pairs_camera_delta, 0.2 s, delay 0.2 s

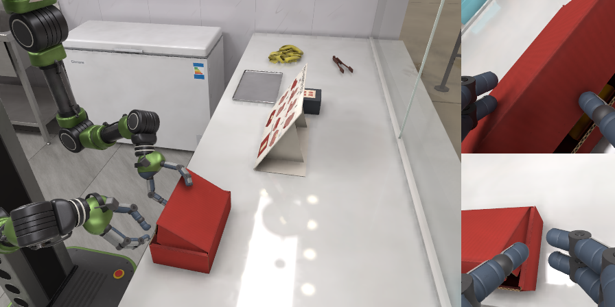R -208 187 857, 76 46 46, -4 75 -67, 16, tips 0 -17 146, 12 16 146, -12 16 146. L -158 114 1068, 70 71 -12, -71 70 1, 72, tips 0 45 146, 12 -43 147, -12 -44 147. Base. Camera 1661, -1 -80 -60

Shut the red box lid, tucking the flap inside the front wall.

R: position x=+1 y=+1 z=+0 rotation rx=+0.1 ry=+0.0 rz=-0.1 grip=+1 thumb thumb_x=+0 thumb_y=+0 thumb_z=+0 index index_x=+0 index_y=+0 index_z=+0 middle middle_x=+0 middle_y=+0 middle_z=+0 | L: position x=+1 y=+14 z=+11 rotation rx=+0.0 ry=+0.0 rz=-0.2 grip=-17 thumb thumb_x=+0 thumb_y=-4 thumb_z=+0 index index_x=+0 index_y=+4 index_z=+0 middle middle_x=+0 middle_y=+4 middle_z=+0 | base forward=+0 left=+0 turn_left=+0.0
